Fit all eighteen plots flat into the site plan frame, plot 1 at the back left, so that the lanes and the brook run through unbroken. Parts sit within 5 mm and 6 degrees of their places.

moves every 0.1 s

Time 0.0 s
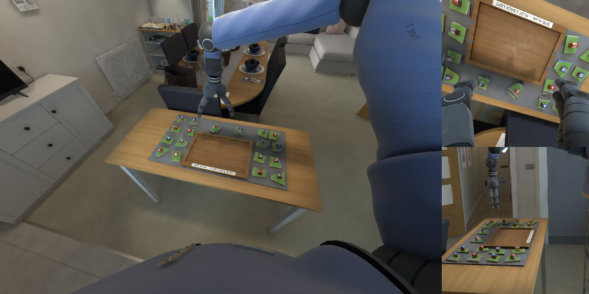C550 R489626419500600500400500498152t500408677i515590678m485590678e581507368

R499499499
B502504500
B506515500
B512529500
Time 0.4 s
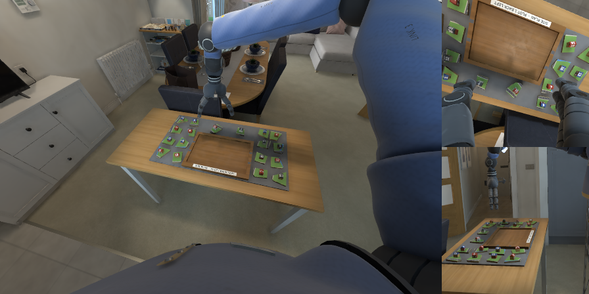C550 R488626419499600500400499498152t500408677i515590678m485590678e579507369

B517541500
B521549500
B522553500
B521551500
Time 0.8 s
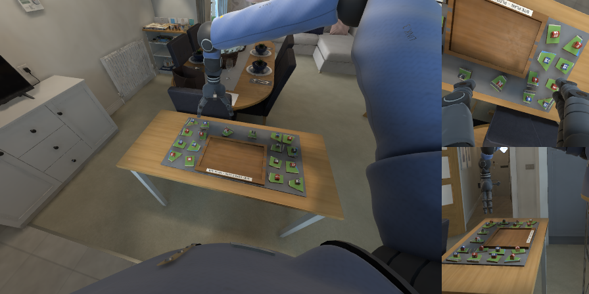C550 R489627419500600500400500498152t500408677i515590678m485590678e583507367

R503497497 B518543500
B513532500
B507518500
hold
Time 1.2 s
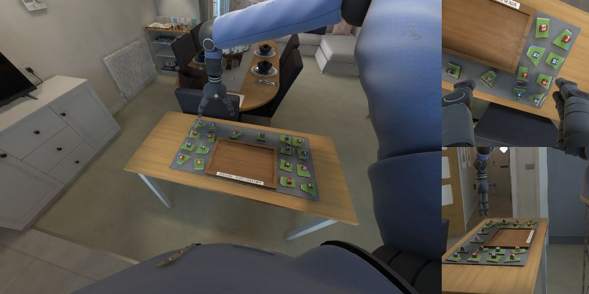C550 R490626418500600500400500498152t500408677i515590678m485590678e583507367

hold
hold
hold
hold
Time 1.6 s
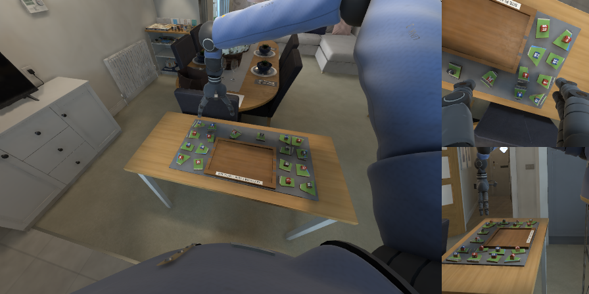C550 R489626419500600500400500498152t500408677i515590678m485590678e580507368

hold
hold
hold
hold
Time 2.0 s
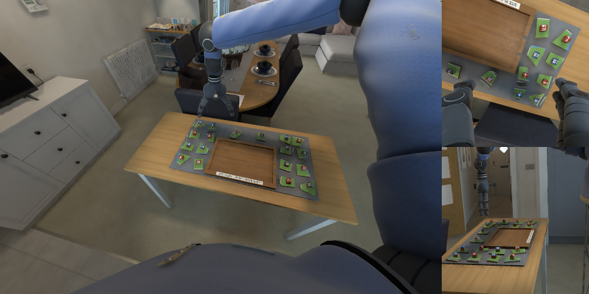C550 R489626419500600500400500498152t500408677i515590678m485590678e581507368

hold
R500499498t500505500i500495500m500495500
R501499497t500512500i500488500m500488500
R505499494t500511500i500489500m500489500
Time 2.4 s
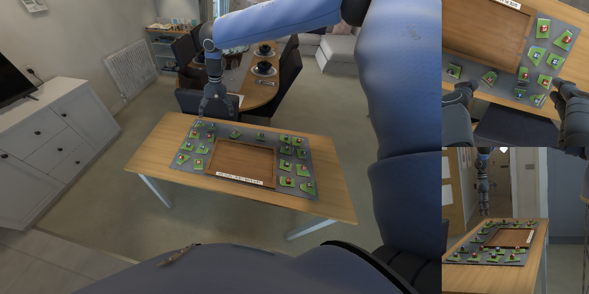C550 R490626418500600500400500498142t500417677i515581679m485581679e581507368

R511498490t500510499i500490499m500490499
R518498485500499500500t500507499i500490499m500490499
R522498481t500506500i500489500m500489500
R526499479500499500500t500506500i500488500m500488500
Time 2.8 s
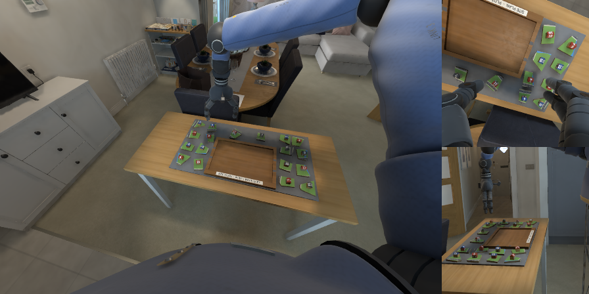C550 R497626413500600500400500497122t500425677i515570678m485570678e590506366

R528499477t500507500i500488500m500488500e530498490
R528499476499499500500t500508500i500488500m500488500
R528498477t500508500i500488500m500488500
R529500477500499499500t500508500i500488500m500488500
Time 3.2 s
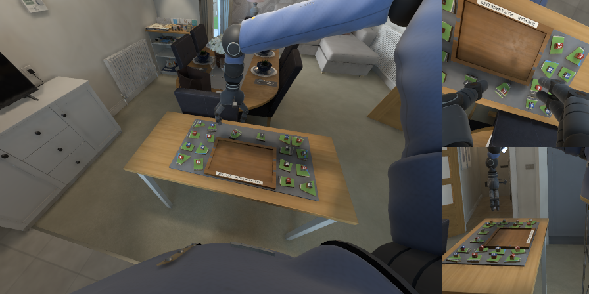C550 R511626403499600500400499496096t500436677i515554678m485554678e604505361

R529502477500499499500t500509500i500488500m500488500
R528504476499499500500t500509500i500488500m500488500e530502487
R528506477499499500500t500510500i500488500m500488500
R529508477t500509500i500488500m500488500
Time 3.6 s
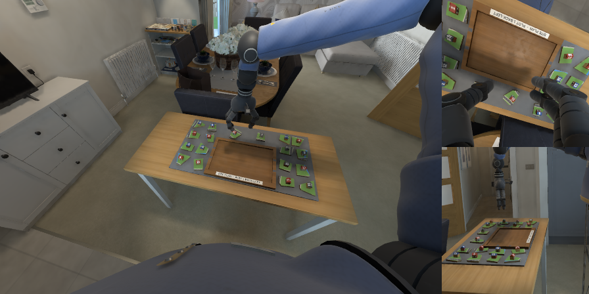C550 R523629394499600500400500494070t500447677i515539678m485539678e616506355

R529511477500499499500t500511500i500488500m500488500
R529512477500498500500t500512500i500490500m500490500
R528514476t500512500i500495500m500495500e528510485
R529516476t500512500i500497500m500497500
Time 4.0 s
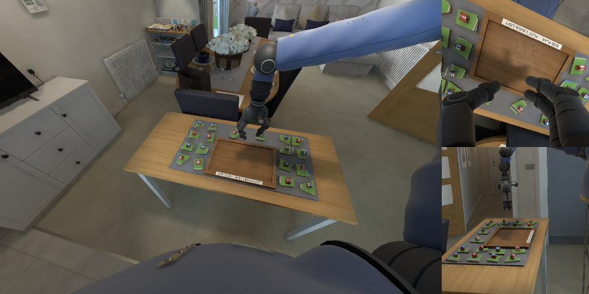C550 R535635384499600501400499492046t500461677i515529678m485529678e629509349

R529517476499499499500t500512500
R529517477t500506499i500493499m500493499
R529518477500499499500t500503500i500499500m500499500
R529520476500499500500t500506498i500496499m500496499e528515481
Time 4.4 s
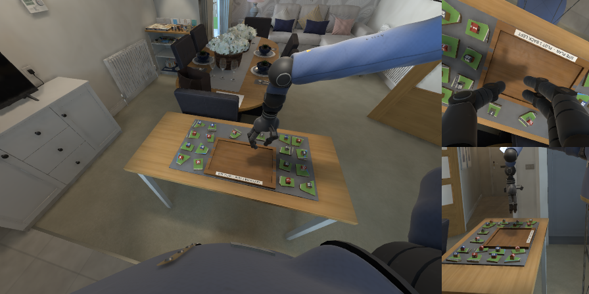C550 R548643375500600500400500491034t500469676i515525678m485525678e641515342

R528520476500499500500t500502500i500502500m500502500e528514480
R528520477500499500500e528516479
R528520477e528518478
R529520477500499499500e528518477
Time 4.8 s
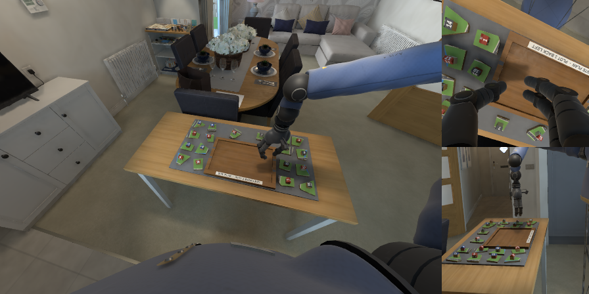C550 R561652366499600500401500490033t500471676i515527678m485527678e652521334

R529520476e529518475
R529520476500499500500e529518472
R529519476499498500500e528519471
R529518477e530529468
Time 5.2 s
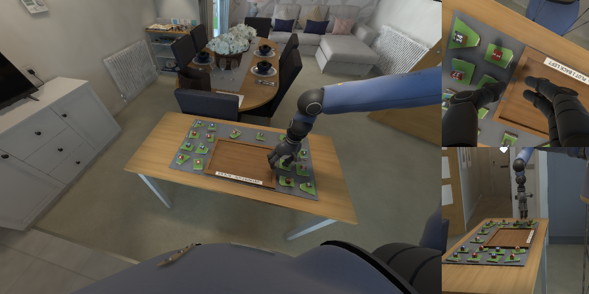C550 R573661356500600500401499487033t500471676i515527678m485527678e663528323

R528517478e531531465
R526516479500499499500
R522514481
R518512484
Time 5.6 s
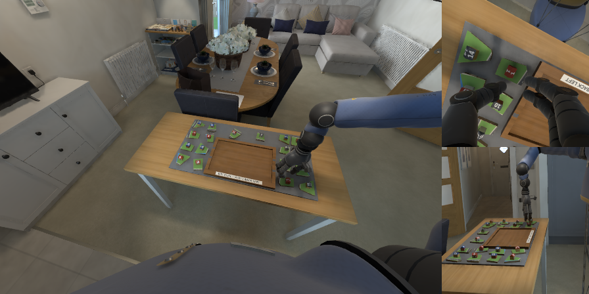C550 R584669348500600500401500486033t500471676i515527678m485527678e673538311

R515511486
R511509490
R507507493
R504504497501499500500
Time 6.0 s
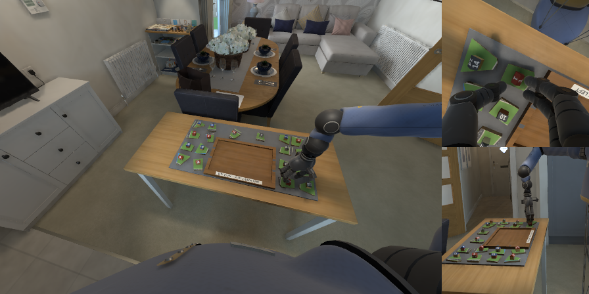C550 R588673345500600500401500486033t500471676i515527678m485527678e677541305

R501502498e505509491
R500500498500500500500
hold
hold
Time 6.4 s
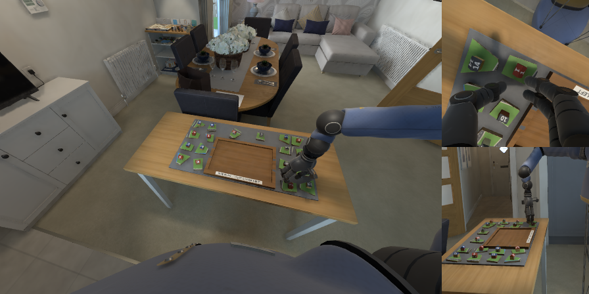C550 R589673345500600500401500486033t500471676i515527678m485527678e678543303

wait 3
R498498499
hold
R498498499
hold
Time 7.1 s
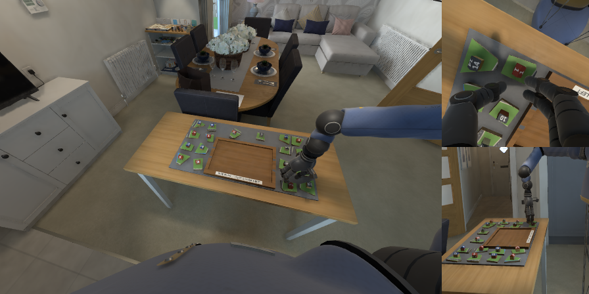C550 R589673345500600500401500486033t500471676i515527678m485527678e678543303

hold
R499498498
R499498495
R499498486
R499498478
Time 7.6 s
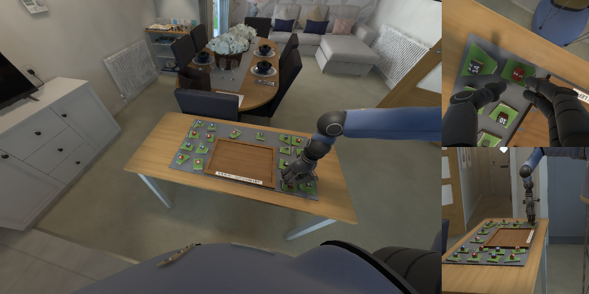C550 R589672341500600500401500486033t500471676i515527678m485527678e679543302

R499498478
R500498485
R499498493
hold
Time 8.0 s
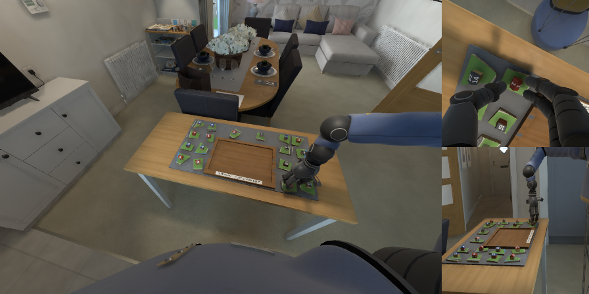C550 R589672336500600500401500486033t500471676i515527678m485527678e680544299

R499499499
hold
hold
hold
R498504499
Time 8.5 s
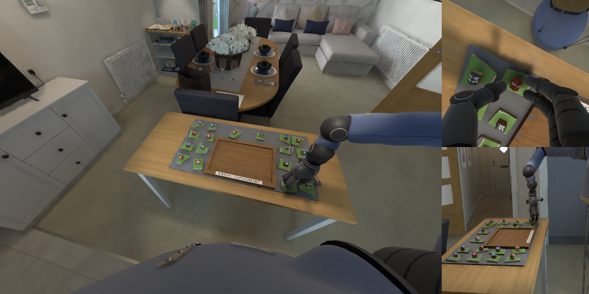C550 R589672336500600500401500486033t500471676i515527678m485527678e680544298

R498509499
R499513499
R499513499
R499509499
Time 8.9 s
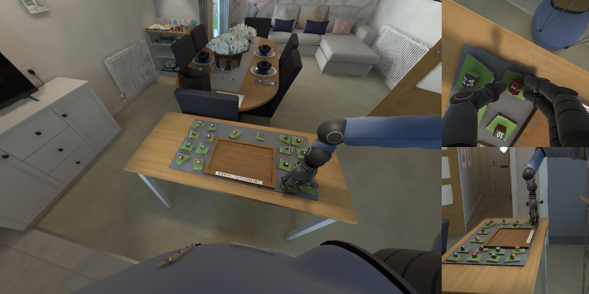C550 R589677336500600500401500486033t500471676i515527678m485527678e680547300

R499504498e504511493
Re504509492
hold
hold
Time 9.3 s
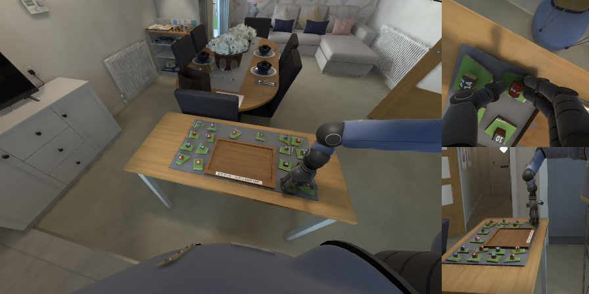C550 R589679336500600500401500486033t500471676i515527678m485527678e680550299

hold
R499500500t500508500i500496500m500496500
Rt500509500
R499500499t500504500
Rt500504500i500496500m500496500
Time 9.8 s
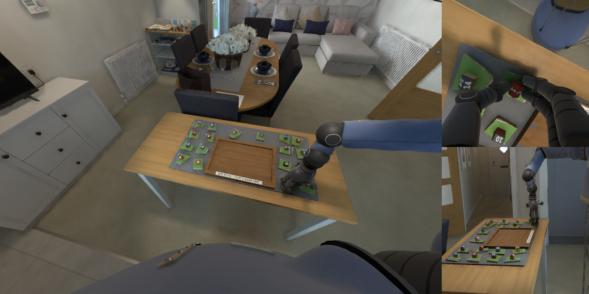C550 R589680336500600500401500486023t500478676i515523678m485523678e680550299

Ri500496500m500496500
hold
Rt500503499i500499500
R499497499t500511496i500494498m500493498
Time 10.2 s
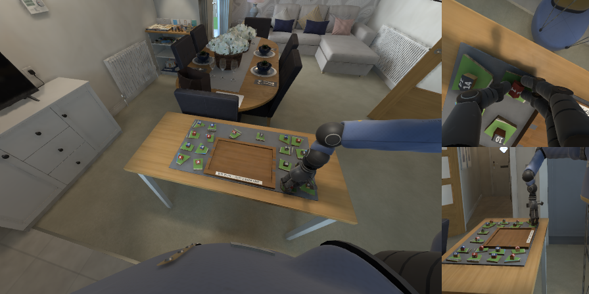C550 R589680336500600500401500486018t500480676i515520678m485521678e680550299

R499493499t500517492i500488495m500487495
R499487499t500515494i500490496
R498480500t500512495i500494498m500485494
R496475501500499500500t500508498i500499501m500486496
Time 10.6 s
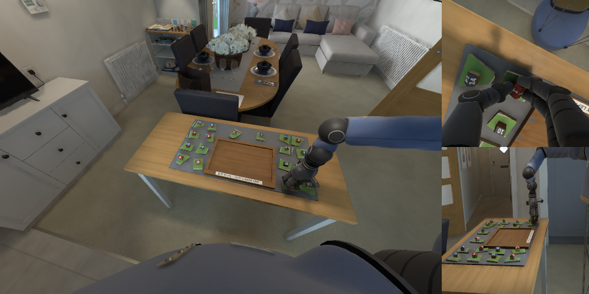C550 R588674336500600500401500486010t500485674i515513675m485522678e680548298

R488475508500495500500t500504499i500502501m500488496
R478478517500490500500
R466486527499483500500m500491497e474487545
R457493535499478500500
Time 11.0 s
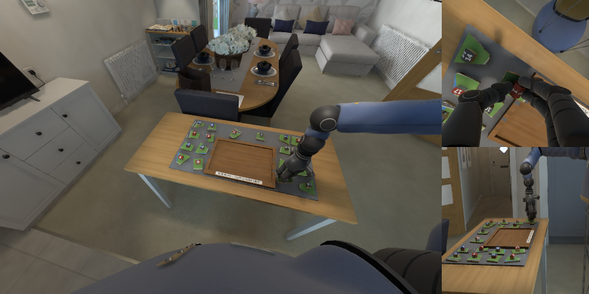C550 R578667345500600499405499468012t500484675i515515676m485521678e675543309

R452497539500476500500
R452498539501476500500t500505498m500490497
R453498538501476500500e458495549
R452498538501476501500t500504498e457493545
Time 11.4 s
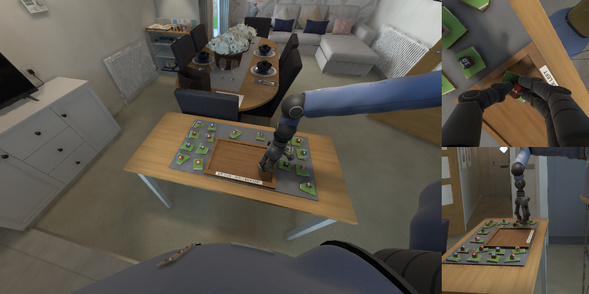C550 R561666359500600499420500440012t500484675i515515676m485521678e657540333

R452498538500476501500
R452499538500477501500
R452499539501477500500t500506498i500499500
R452498539501476500500t500507498i500498500m500490497e455497533
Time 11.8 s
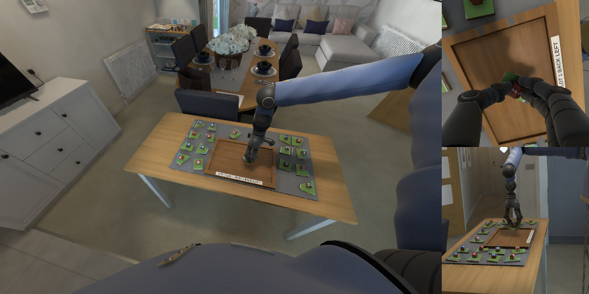C550 R538667378500600499449499414012t500483675i515515676m485521678e637539350

R452498538501476501500e453496530
R452498539501476501500e454497527
R452498539501476501500t500506498m500491497e450499526
R452499538501476501500t500505499i500500499m500492498e449499524
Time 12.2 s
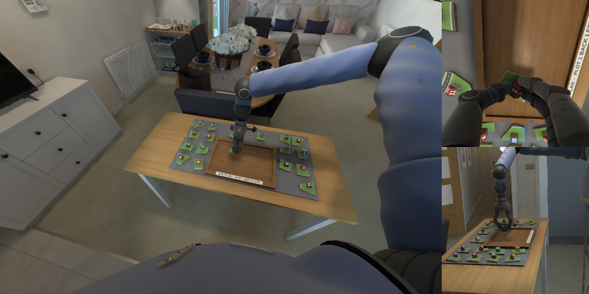C550 R521666392500600498478498403012t500483676i515514676m485521678e615536363

R454503537501477500500t500504499i500501500e449500522
R457507535501479500500t500503499m500493498e451505519
R465512528501482501500t500502499i500502501m500494498e460508514
R474514521501486501500
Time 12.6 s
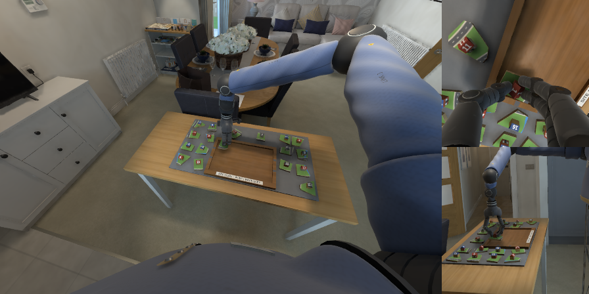C550 R504670407500600498509498400013t500483676i515515676m485521678e595537371

R484511512501492501500t500501500i500502501m500495498
R492508505501496500500m500494498
R498504501t500502499
Rt500503499
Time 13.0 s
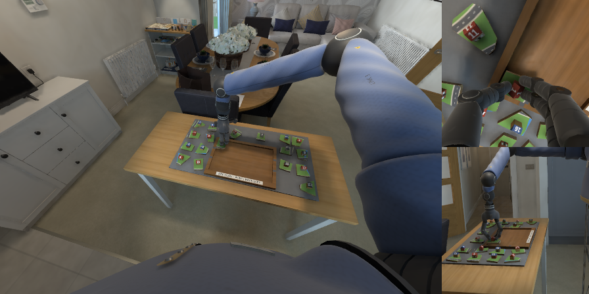C550 R499674411500600499517499402015t500481677i515516677m485520678e589539373

Rm500495499
hold
hold
R499500499501499501500
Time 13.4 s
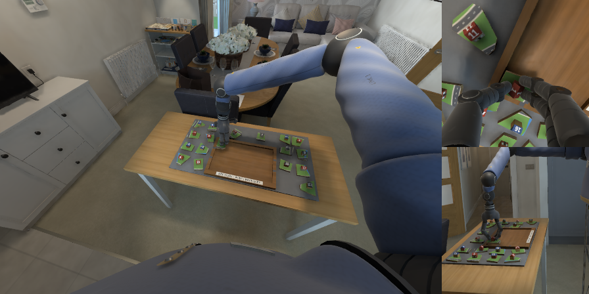C550 R499674411500600499517499401015t500481677i515516677m485520678e589539373

R499501500501498501500
R500504500m500496498
R499505499i500501500
R499505499m500496499
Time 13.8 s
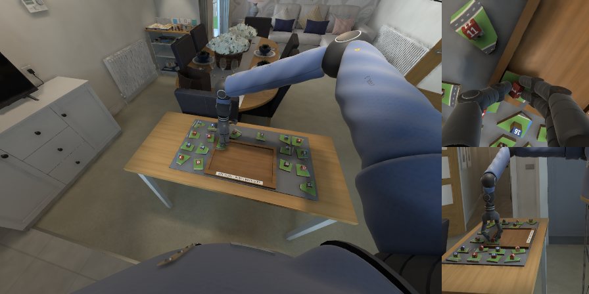C550 R499676411499600499519500402015t500481677i515516677m485520678e589541373

R498503500
R498501501t500504499i500499500m500494499
R498500501m500494498
R499502500
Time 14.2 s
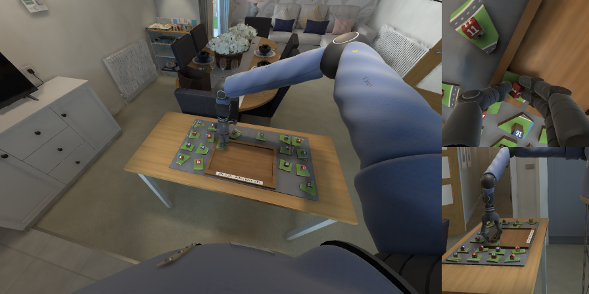C550 R499677412499600499519500402014t500482677i515516677m485521678e589541373

R499503499t500503499i500501500m500495498
R499502499t500502500m500496499
Rm500497499
Rt500501500i500501501
Ri500501501m500498500
hold
R499499499t500501500i500500499m500499500
R499498499t500499500i500500499m500500499
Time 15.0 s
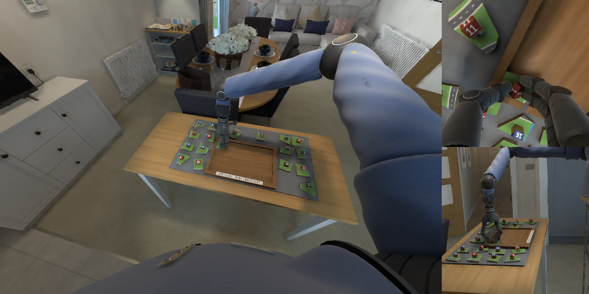C550 R499678412499600500519500402015t500482677i515518678m485521678e589542373

Rt500497500i500502499m500502499
R499498499t500496500i500504500m500503500
R499497499t500495500i500505500m500504500
R499496499t500491500i500507501m500507500
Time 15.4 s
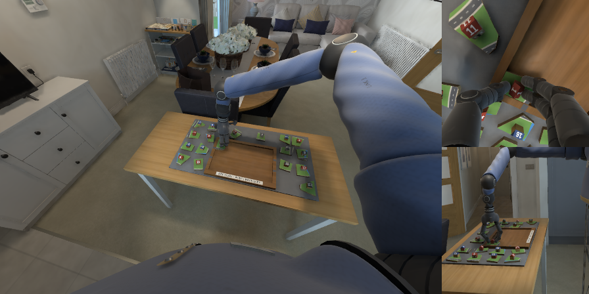C550 R499678412499600500519500402021t500479677i515520677m485523678e589542373

R500493499m500504500
R503488499500501500500i500504501
R513483500500506500500
R525480502500512500500
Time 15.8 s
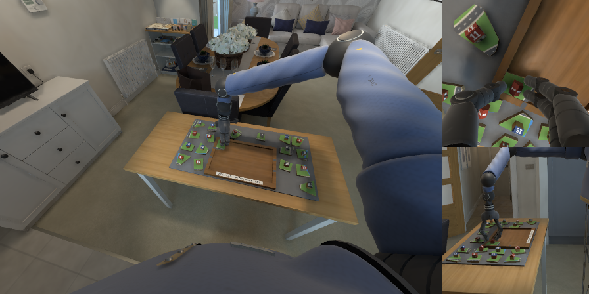C550 R501674412499600500515500401034t500471677i515526678m485528678e592540372

R540482504500519500500i500501500e536492488
R552487504500524500500
R558493504499526499500t500501500
R560497505499527499500
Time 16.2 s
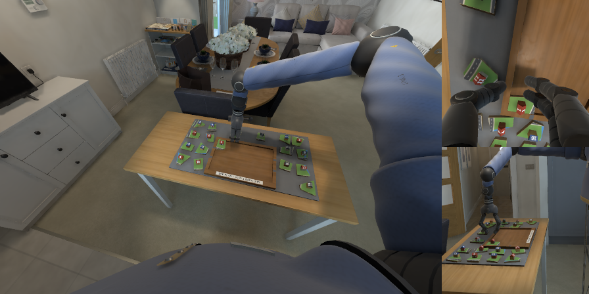C550 R521668414499600500483500401034t500471677i515527678m485528678e609537366

R559499505500528499500e543505480
R559499505500528499500e541504479
R559498505500527499500e540507478
R560499504500527499500e538507477
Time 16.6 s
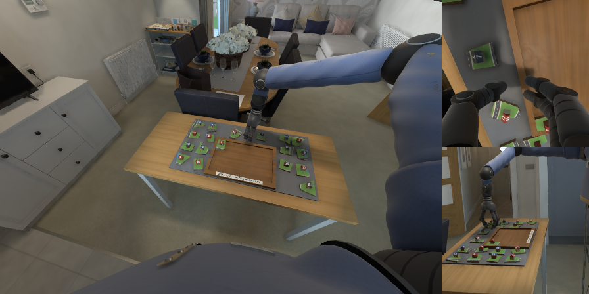C550 R547668417499600500446499416034t500471677i515527678m485528678e628540356

R560500504500527499500e537506476
R559499505500527499500e533507477
R559498506500527499500e531506477
R559499505500527499500e529507477
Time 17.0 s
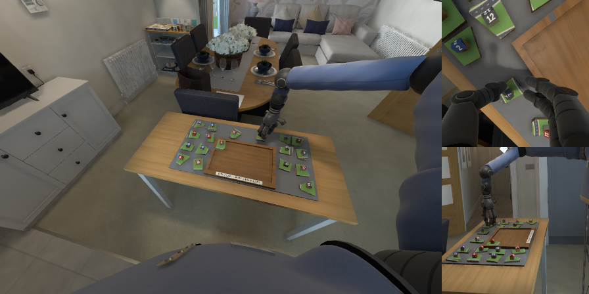C550 R572668420499600500417499444034t500471677i515527678m485528678e642541346

R559498505500527499500e526507478
R557498504500527499500e524506479
R552499504500524499500e518505483
R544501504500520500500
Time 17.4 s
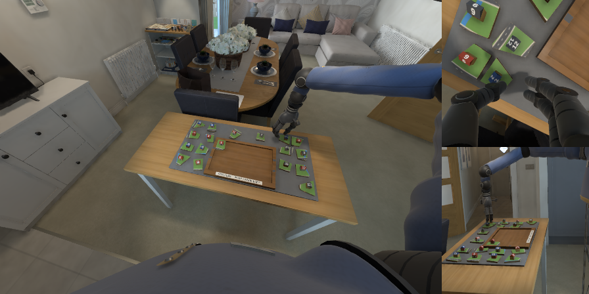C550 R596669422499600500402499479034t500471677i515527678m485528678e653543337

R531505503500515499500
R520506501500510499500
R508507500
R502505499
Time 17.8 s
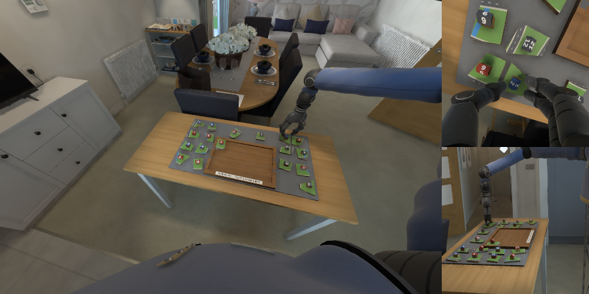C550 R606670423499600499400499495034t500471677i515527678m485528678e655545334

R499502499
hold
hold
R500503498
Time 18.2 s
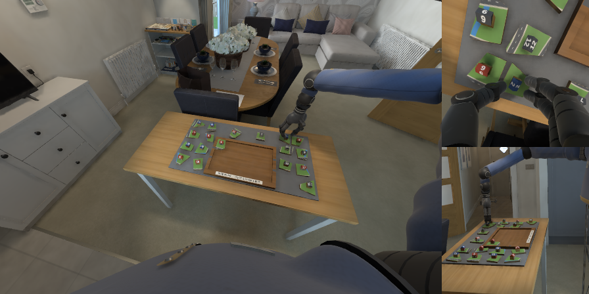C550 R606672423500600500400500495034t500471677i515527678m485528678e655546334

R500508498
R500512498500501500500
R500512499
R500508499
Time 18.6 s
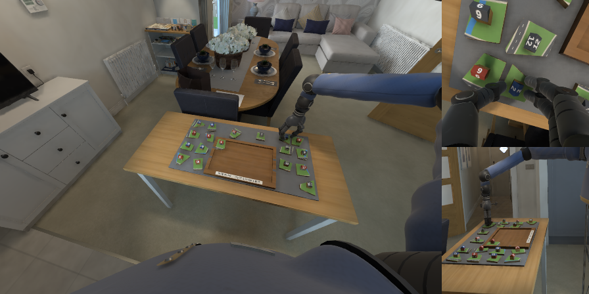C550 R607677423500600499400500496034t500471677i515527678m485528678e655548334

R499504499
hold
hold
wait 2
R499499499t500505500i500496500m500496500
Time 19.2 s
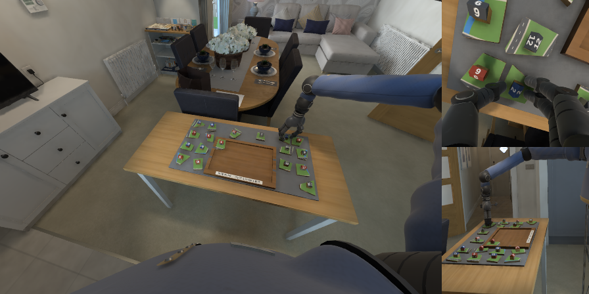C550 R607678423500600500400500496034t500471677i515527678m485528678e655549335

R499500499t500506500i500495500m500495500
Rt500506500i500495500m500495500
Rt500505500i500495500m500495500
Ri500495500m500495500
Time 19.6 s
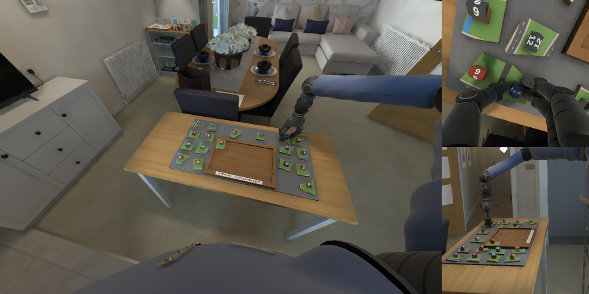C550 R607679423500600500400500496022t500478677i515522678m485522678e655549335

Rt500502499i500499500m500499500
Rt500506498i500497499m500497499
R499497499t500510496i500494498m500494498
R499492499t500511496i500493497m500492497
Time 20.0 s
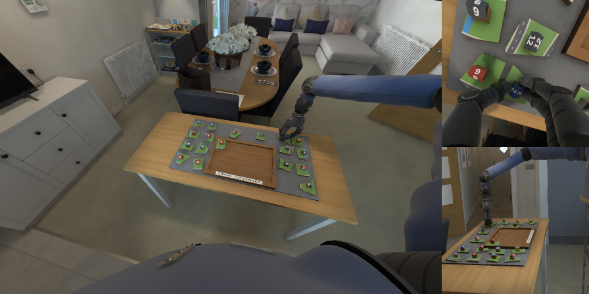C550 R607679423500600500400500496015t500482676i515518677m485521678e655549335

R499486499m500491497
R498479499t500506498i500497499m500490497e502490499
R495475498500498500500i500499500m500491497e500487500
R484474497500492500500t500505499i500500501
